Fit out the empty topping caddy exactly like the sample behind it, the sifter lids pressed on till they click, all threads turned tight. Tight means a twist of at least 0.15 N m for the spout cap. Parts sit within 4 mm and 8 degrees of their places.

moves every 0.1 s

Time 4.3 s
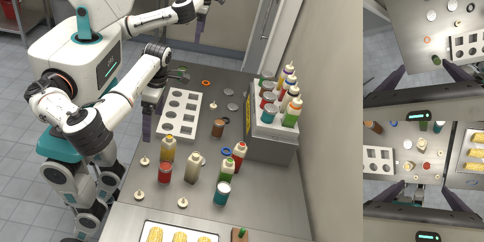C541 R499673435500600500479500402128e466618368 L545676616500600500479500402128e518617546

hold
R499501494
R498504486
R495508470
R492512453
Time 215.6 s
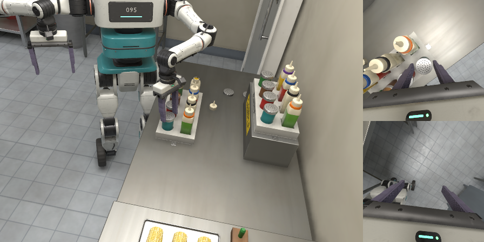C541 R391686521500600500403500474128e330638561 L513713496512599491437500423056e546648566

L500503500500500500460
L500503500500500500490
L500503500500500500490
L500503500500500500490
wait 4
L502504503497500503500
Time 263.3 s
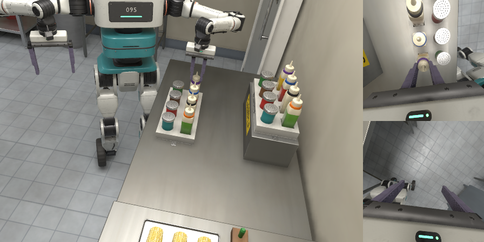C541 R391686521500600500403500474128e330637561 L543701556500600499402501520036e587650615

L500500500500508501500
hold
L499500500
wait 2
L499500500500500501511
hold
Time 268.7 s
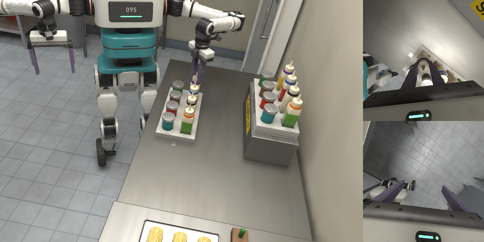C541 R391686521500600500403500474128e330637561 L543702556500600501553501415036e586649615

L500501500499554500500
L500501499499554500500
L500501499499554500500
L499501499499554500500
L499501499499554500500
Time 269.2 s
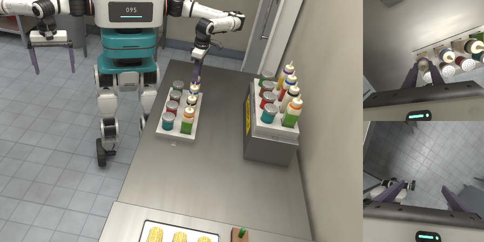C541 R391686521500600500403500474128e330637561 L543702556500600500455500411036e587649615

L499501499500555500500
L499501499500555500500e501498501
L499501499499554501500
L499501499499552501500
L499501499500546501500
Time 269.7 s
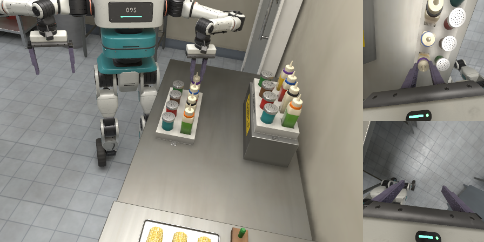C541 R391686521500600500403500474128e330637561 L543702556500600500400500492036e587649615

L499501499500537501500
L499501500499521501500
L499501500499507501500
hold
hold
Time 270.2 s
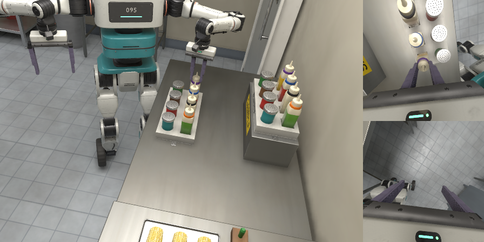C541 R391686521500600500403500474128e330637561 L543702556500600500404500527036e587650615

L499500499500500500511
hold
hold
hold
hold
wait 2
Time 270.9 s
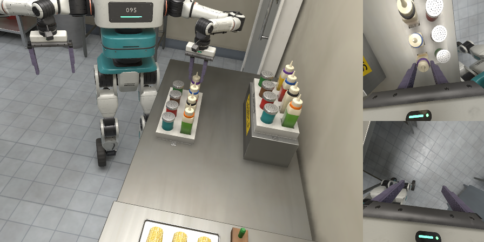C541 R391686521500600500403500474128e330637561 L543702556500600500404500527047e586650615

hold
L500500500500485501500
L500500501500469501500
L501500501500458500500
L500500500500451500500e500497500
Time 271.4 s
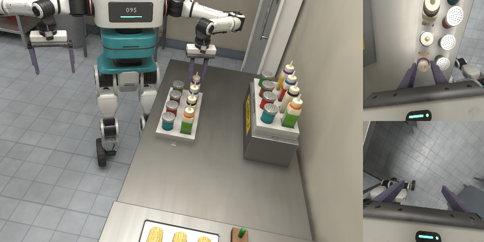C541 R391686521500600500403500474128e330637561 L543702556500600500403500477047e587650615

L500500499500447500500
L500500500500446500500
L500500500500446500500
L500500500500447500500
L500500500500447500500
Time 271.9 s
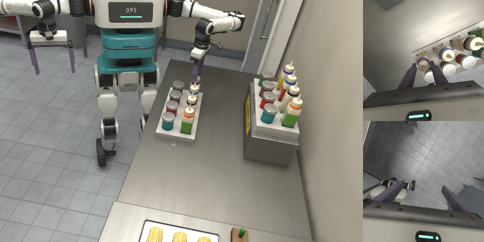C541 R391686521500600500403500474128e330638561 L543702556500600500468500405047e587649615

L500500500499446500500e500497501
L500500500499446500500
L500500500500447500500
L500500500500447500500
L500500500500446500500
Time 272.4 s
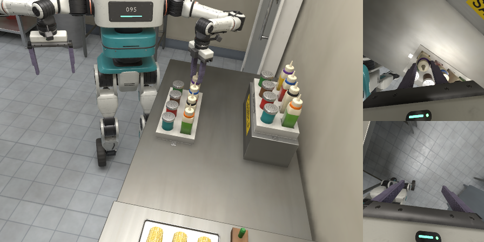C541 R391686521500600500404500474128e330637562 L543702556501600500564499423047e587649615

L500500500500446500500
L500500500500447500500e501497501
L500500500499447500500
L500500500499448500500
L500500500500454500500
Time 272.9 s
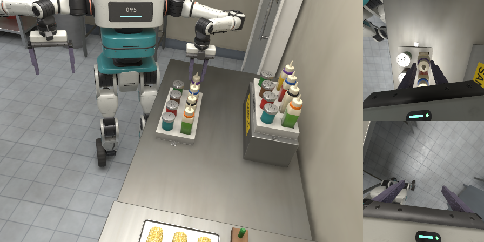C541 R391686521500600500403500474128e330637561 L543702556501600500599499512047e587649615

L500500500500463500460
L500500500500478500460
L500500500500490500460
hold
L500500500500499500460
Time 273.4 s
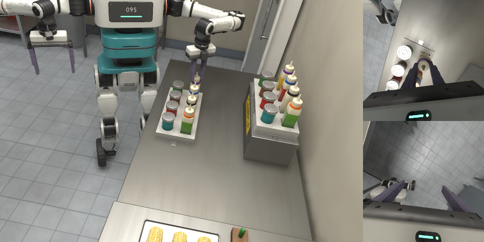C541 R391686521500600500403500474128e330637561 L543702556501600500591499541036e587649615

L500500500500500500490
L500500500500500500490
L500500500500500500490
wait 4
L500501500500515500500
L500501500500531501500
L500501500500543501500
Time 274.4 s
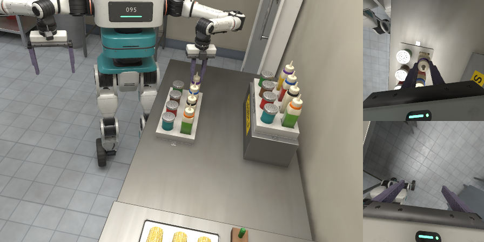C541 R391686521500600500403500474128e330637561 L543702556500600500599500511036e587649615

L499501500500551500500e501498501
L499501500500554500500
L500501500501554500500
L500501500501554500500
L500501500500554500500
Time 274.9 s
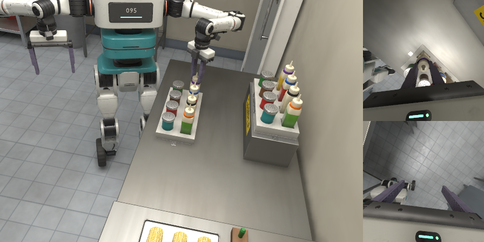C541 R391686521500600500403500474128e330638561 L543702556500600500561500421036e587649615

L500501500500554500500
L500501499500554500500
L500501499501554500500e500498499
L499501499500554500500
L499501500500554500500
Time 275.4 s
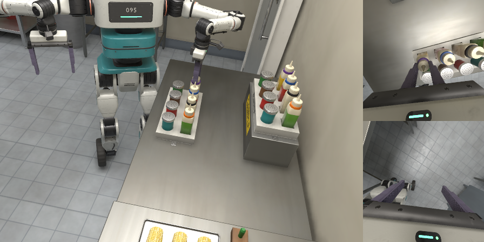C541 R391686521500600500403500474128e330637561 L543702556500600500474500403036e587649615

L499501500500554500500
L500501500500554500500
L500501500500554500500
L499501500500554500500
L499501500500553500500e500498500
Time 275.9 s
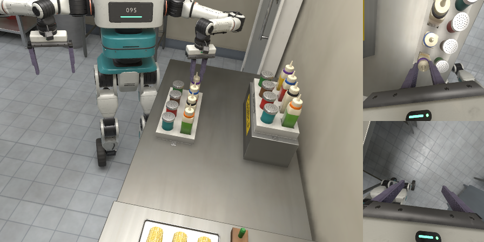C541 R391686521500600500403500474128e330638561 L543702556500600500402500482036e587650615

L499501500500546500500
L499501499500537501500
L499501499500522501500
L499501500500509500500
hold
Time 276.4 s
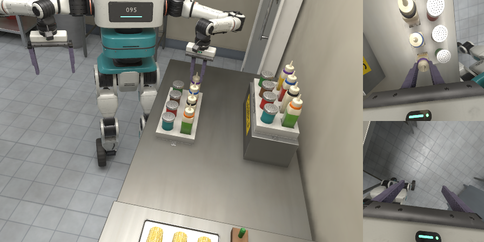C541 R391686521500600500403500474128e330637561 L543702556500600500403500526036e587650615

hold
L499501500500501500511
hold
hold
hold
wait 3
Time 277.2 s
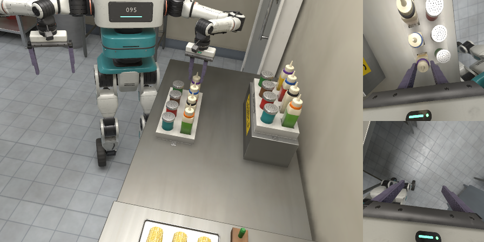C541 R391686521500600500403500474128e330637561 L542703556500600500404500527047e587650615

hold
hold
L500491499499500500500
L499483497499499501500
L498477487500491501500
L496477474500482500500
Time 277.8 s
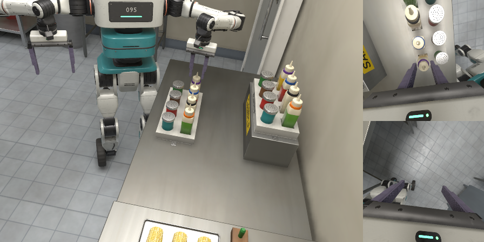C541 R391686521500600500403500474128e330637561 L542695552499600499401500517047e586648612

L494485460500471500500e486489463
Re500500500 L493496454500465500500e483486463
L495506465500474500500e488493476
L498513482499487500500
L500518493
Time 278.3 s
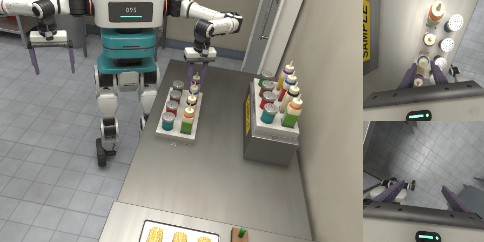C541 R391686521500600500403500474128e330637561 L540695536500600500403500476047e580644597

L500518498
L500515500
L500510500500500500460
L500506500500500500460
L500503500500500500460
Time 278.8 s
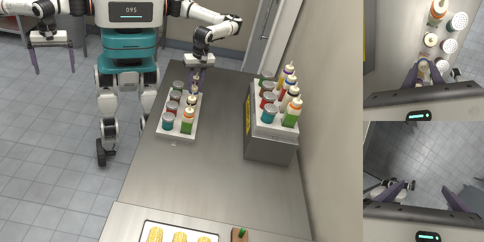C541 R391686521500600500403500474128e330637561 L540702535500600499403500475036e580647598

L500501500500500500463
hold
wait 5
L500501500500513499500
L500501500500525499500
L500501500500530499500
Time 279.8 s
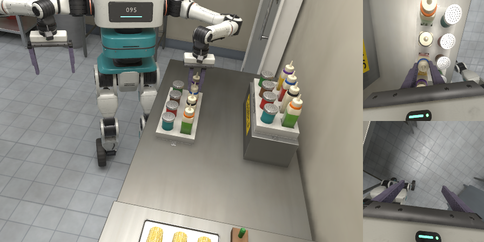C541 R391686521500600500403500474128e330637561 L540702535500600499400500498036e580647598

L500501500500529500500
L500501501500519500500
hold
L500501500
hold
L500501500500501500511
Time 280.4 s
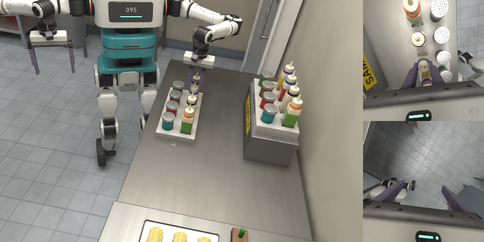C541 R391686521500600500403500474128e330637561 L540702535500600499402500519036e580648598

hold
hold
hold
hold
hold
L500492500
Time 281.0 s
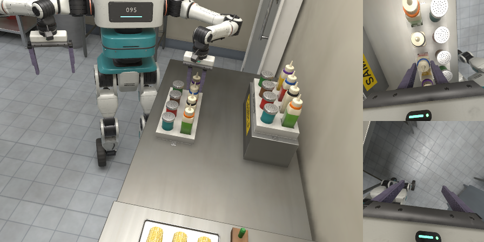C541 R391686521500600500403500474128e330637561 L540702535500600499402500520047e580648598

L502482500500499500500
L509469501500493500500
L519459503501485500540e503480506
L533458505501475500540e506473514
L543464507501468500540e508474521
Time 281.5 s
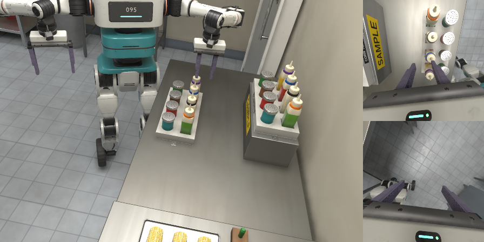C541 R391686521500600500403500474128e330637561 L548685537500600499400500497053e581639601

L549471508501468500537e507481520
L548477507501473500500e506487519
L536485506500483500500e504491513
L523491504500493499500e502492509
L513496502500498499500e501494505
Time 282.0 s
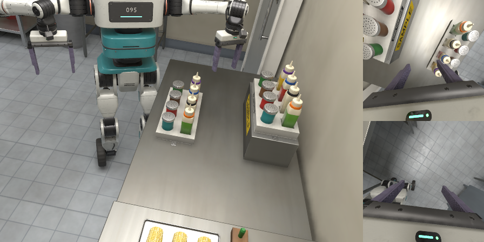C541 R391686521500600500403500474128e330637561 L570674541500600500410500457090e584631610

L506498500
hold
hold
hold
hold
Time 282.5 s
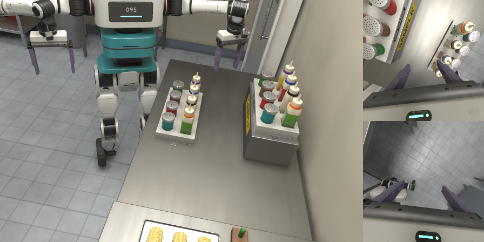C541 R391686521500600500403500474128e330637561 L571674541500600500410500457090e584631610

hold
hold
hold
hold
hold
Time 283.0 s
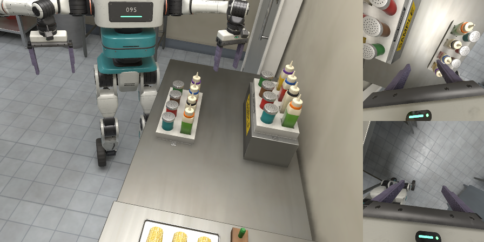C541 R391686521500600500403500474128e330637561 L571674541500600500410500457090e584631610

done
